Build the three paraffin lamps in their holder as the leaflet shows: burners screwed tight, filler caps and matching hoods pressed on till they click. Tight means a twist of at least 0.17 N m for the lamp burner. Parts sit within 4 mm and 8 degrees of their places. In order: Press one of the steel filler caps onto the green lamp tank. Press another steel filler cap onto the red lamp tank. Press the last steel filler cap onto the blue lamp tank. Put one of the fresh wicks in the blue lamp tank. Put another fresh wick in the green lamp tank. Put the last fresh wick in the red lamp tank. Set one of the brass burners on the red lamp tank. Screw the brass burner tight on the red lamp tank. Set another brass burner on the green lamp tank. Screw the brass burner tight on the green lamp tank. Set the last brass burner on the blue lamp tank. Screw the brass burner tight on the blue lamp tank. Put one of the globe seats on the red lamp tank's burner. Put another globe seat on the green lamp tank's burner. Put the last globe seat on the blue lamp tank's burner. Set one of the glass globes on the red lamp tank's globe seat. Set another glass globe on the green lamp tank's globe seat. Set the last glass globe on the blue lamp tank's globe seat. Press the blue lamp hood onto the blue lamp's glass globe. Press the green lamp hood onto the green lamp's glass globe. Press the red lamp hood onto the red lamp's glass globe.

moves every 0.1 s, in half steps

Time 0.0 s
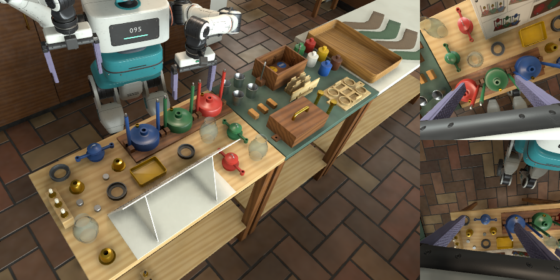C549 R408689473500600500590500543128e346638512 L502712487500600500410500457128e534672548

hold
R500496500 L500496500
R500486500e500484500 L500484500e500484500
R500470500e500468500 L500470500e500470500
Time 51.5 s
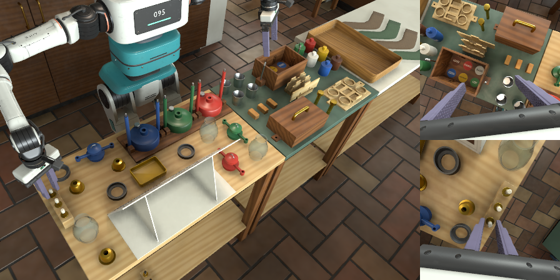C549 R391752399500600500448500414029e352669462 L586710568524597491464500407128e558668645

R500500500500500500480
hold
hold
hold
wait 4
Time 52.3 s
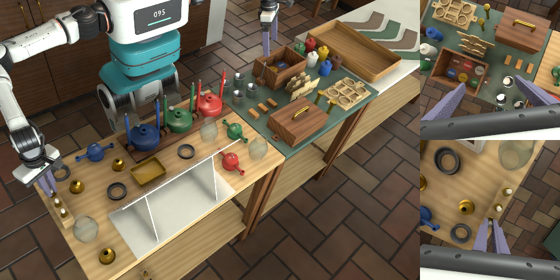C549 R391752399500600500448500414011e352669462 L586710568524597491464500407128e558668645

R500486500
R500466500
R500438500
R503416501
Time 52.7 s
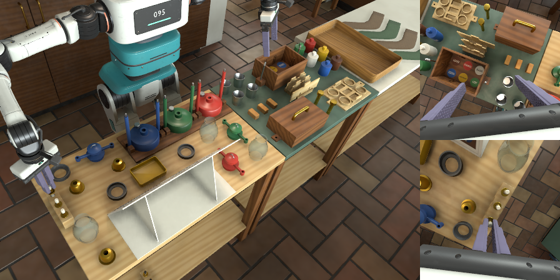C549 R391744399500600500448500414011e351668463 L586710568524597491464500407128e558668645

R508404504
R518402511
R538414519501504502500
R557430528501506502500
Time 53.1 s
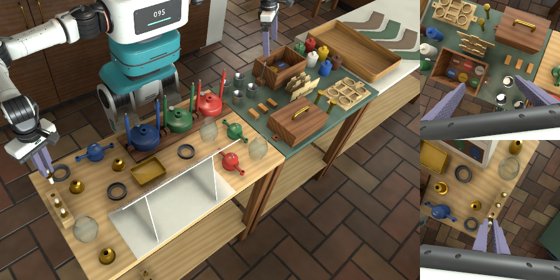C549 R396724402500600500447500415011e352666462 L586710568524597491464500407128e558668645

R576450538502506499500
R586468545502508499500
R588480551500510500500
R588486556500512500500
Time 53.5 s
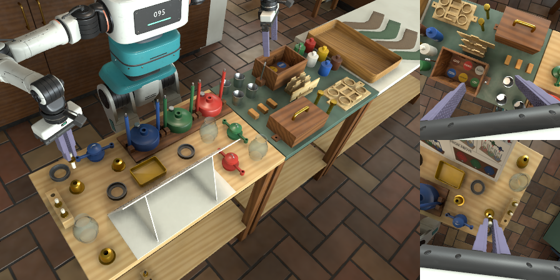C549 R414715412500600499442499418011e357666458 L586710568524597491464500407128e558668645

R584488563502514499500e529490478 Le500502500
R581488568502514499500
R576488572502512499500
R571490576502512499500
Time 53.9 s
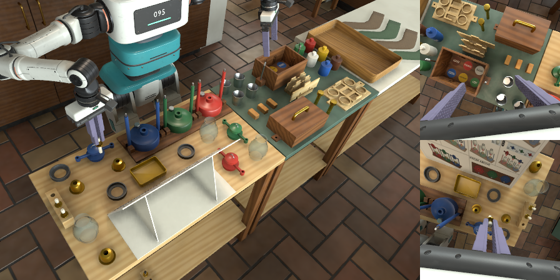C549 R431712427499600499434499425011e364664453 L586710568524597491464500407128e558668644

R566488579502514499500
R563486583501514497500
R558488586501512497500
R553490590502512499500e544486479
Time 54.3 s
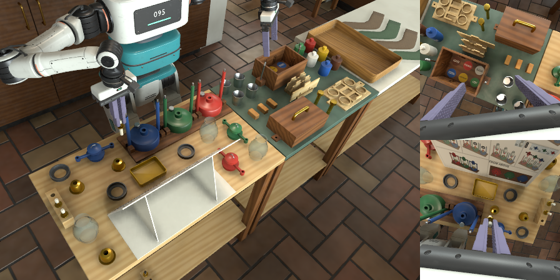C549 R445710445500600499427500432011e373663448 L586710568524597491464500407128e558668644

R549494591502510499500e548482480
R544504591502508499500
R537524581502506499500
R529546564502504499500
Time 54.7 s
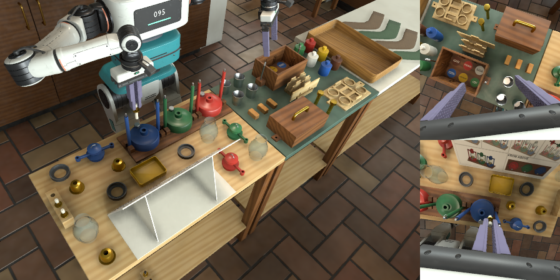C549 R455711465500600499423499436011e385661443 L586710568524597491464500407128e558668644

R521566544
R512576525
R506562513
R501540504
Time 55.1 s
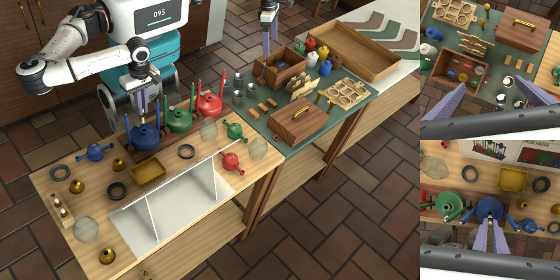C549 R458726471500600500422500437011e389666442 L586710568524597491464500407128e558668644

R500520500
hold
hold
hold
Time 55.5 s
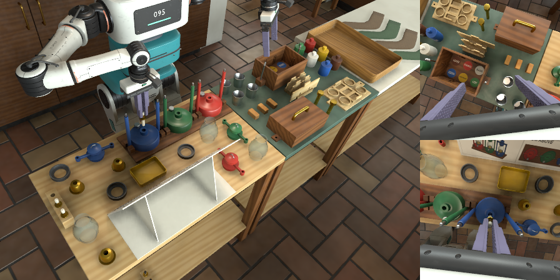C549 R458728471500600500422500437011e389668442 L586710568524597491464500407128e558668645

R500514500
R500530500
R499536498
R499538498
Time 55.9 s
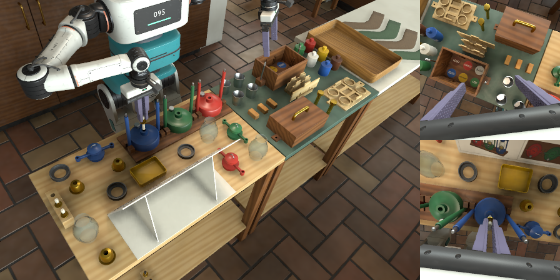C549 R458735471500600500422500437011e388670442 L586710568524597491464500407128e558668645

R500540500
R501542502e498514501
R500538500e498508501
R500532500
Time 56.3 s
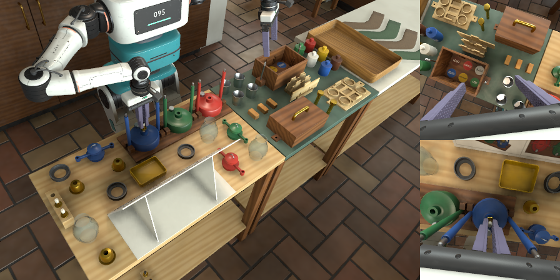C549 R458744471500600500422500437011e388673443 L586710568524597491464500407128e558668645

R500518500
hold
hold
R500500500500500500513
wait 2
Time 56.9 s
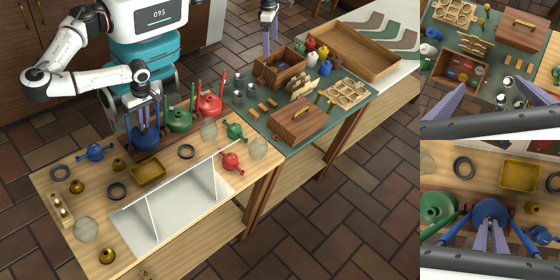C549 R458745471500600500422500437011e388674443 L586710568524597491464500407128e558668644

hold
hold
hold
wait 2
R500486500
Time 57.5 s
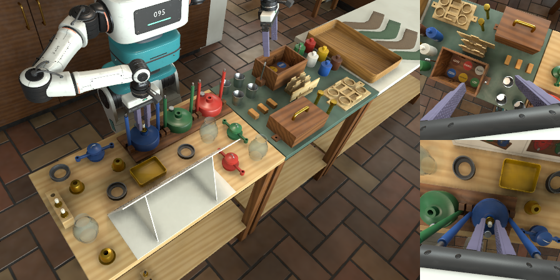C549 R458745471500600500422500437024e388674443 L586710568524597491464500407128e558668644

R503468497
R512452486
R520446472
R529460453
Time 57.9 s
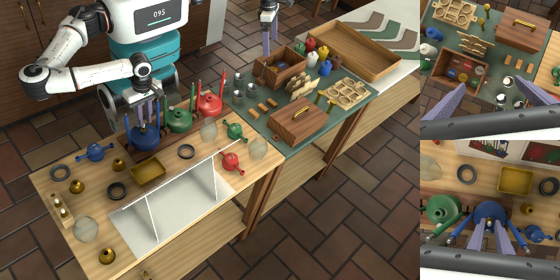C549 R460736468500600500422500437024e390670442 L586710568524597491464500407128e558668644

R529478436500500500505
R511490425
R485498421
R455500420
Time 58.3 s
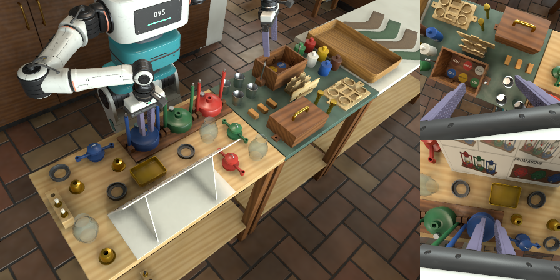C549 R462733452500600501422500437029e388669442 L586710568524597491464500407128e558668644

R433500423
R423498426
R421498427
R421500427
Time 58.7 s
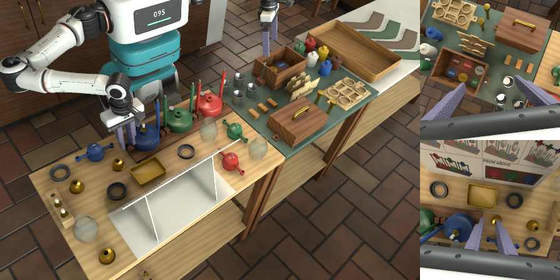C549 R446732435501600501422501437029e372669448 L586710568524597491464500407128e558668645

R422500429499500503503
R422498429
R420498429
R420500429500502500496
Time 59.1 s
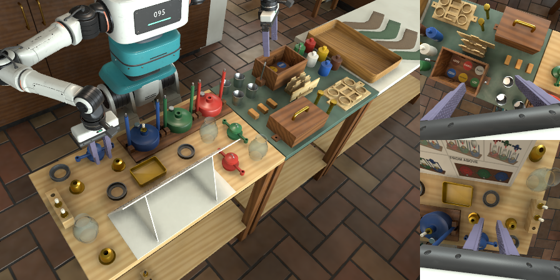C549 R429732419500600501422500437032e362669454 L586710568524597491464500407128e558668645

R421500427
R421498427498500501500
R422500429498500501506
R425504432e494494502
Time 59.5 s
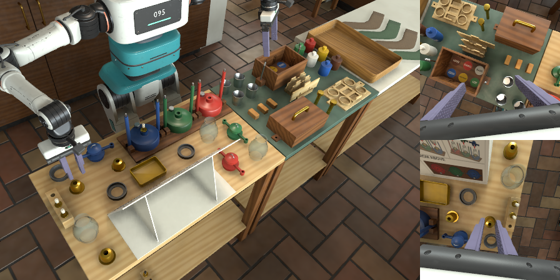C549 R412732403501600501422501437028e359668456 L586710568524597491464500407128e558668645

R429510437e501496497
R445528448e503500495
R464546466
R483546480
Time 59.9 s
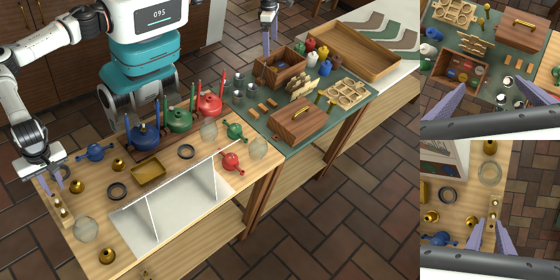C549 R399738392501600501422501437028e360668456 L586710568524597491464500407128e558668645

R496536493
R499520498
hold
hold
